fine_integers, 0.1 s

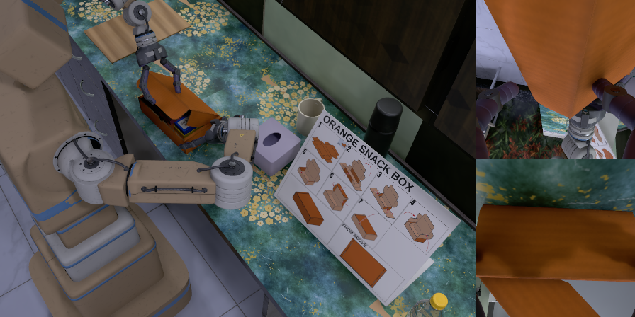R 413 -124 844, -5 74 -67, -100 -6 0, 126, tips 0 -78 143, 0 81 142. L 359 -25 965, -11 -60 -80, 98 4 -17, 71, tips 0 44 146, 0 -44 147. Base. Camera -103 -950 2006, 37 47 -80, 78 -62 0
41338,-12415,84369,-17861,16748,7974,12610,0,-7757,14281,0,8119,14153,35939,-2486,96536,18113,19960,-7752,7137,0,4377,14607,0,-4420,14682,0,0,0

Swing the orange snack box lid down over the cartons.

41354,-12416,84357,-17848,16771,7979,12610,0,-6025,14853,0,5658,14973,37103,-2540,95711,17990,20385,-8324,7227,0,4500,14613,0,-4428,14631,2,-2,0
